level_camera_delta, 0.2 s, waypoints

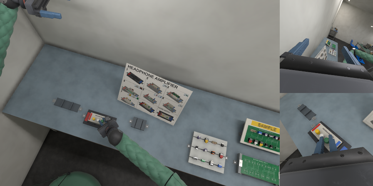R -174 1153 297, -49 64 60, 78 1 63, 17. L -278 569 612, 99 7 -11, -10 -14 -99, 110. Camera 1230, 5 92 39, 100 -5 0

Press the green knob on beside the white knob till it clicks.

R500505500500500500492 L500500500500500500500
